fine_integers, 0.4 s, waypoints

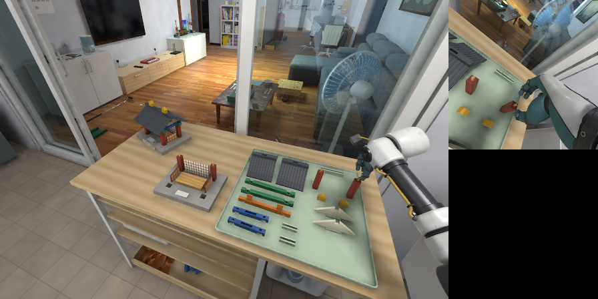R 470 -641 134, 0 0 -100, 79 -61 0, 33, tips 15 23 124, 24 71 125, 6 71 125, -10 40 66, -22 39 60. Base. Camera 91 -31 630, 77 -22 -60, -27 -96 0
47048,-64114,13361,-28152,-13890,41,3287,1460,2296,12442,2401,7059,12535,589,7107,12545,-984,4001,6579,-2154,3897,5962,0,0,0

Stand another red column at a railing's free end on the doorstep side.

47058,-64228,11462,-28184,-13893,54,3319,1450,2353,12443,2399,7065,12533,589,7007,12545,-988,4020,6518,-2134,3889,5963,14,5,-1
